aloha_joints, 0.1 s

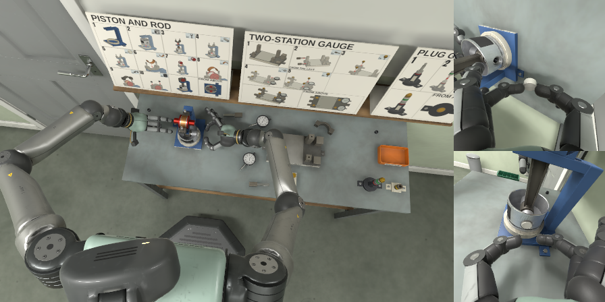R joints 35 21 -39 55 -62 16 76, 577 -5 57, 11 91 -39, 95 2 30, 20, tips 0 -20 129, 23 102 129, 0 18 131, -23 102 129. L joints 62 52 -84 88 -49 2 34, 574 205 78, 18 -47 -86, -2 88 -48, 14, tips 0 17 129, 23 -78 146, 0 -15 131, -23 -78 145. Torso joints 849. Base. Camera 165 -145 1307, 27 3 -96, 12 -99 0
[1.088, 0.904, -1.468, 1.544, -0.850, 0.036, 0.591, 0.11, 0.000, 0.017, 0.129, 0.023, -0.078, 0.146, 0.000, -0.015, 0.131, -0.023, -0.078, 0.145, 0.606, 0.362, -0.683, 0.966, -1.088, 0.273, 1.319, 0.16, 0.000, -0.020, 0.129, 0.023, 0.102, 0.129, 0.000, 0.018, 0.131, -0.023, 0.102, 0.129, 0.849, 0.000, 0.000, 0.000]

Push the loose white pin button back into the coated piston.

[1.017, 0.914, -1.390, 1.509, -0.812, 0.156, 0.765, 0.00, 0.000, 0.003, 0.121, 0.023, -0.077, 0.145, 0.000, 0.007, 0.117, -0.023, -0.077, 0.146, 0.607, 0.362, -0.683, 0.966, -1.088, 0.273, 1.319, 0.16, 0.000, -0.020, 0.129, 0.023, 0.102, 0.129, 0.000, 0.018, 0.130, -0.023, 0.102, 0.129, 0.849, 0.000, 0.000, 0.000]
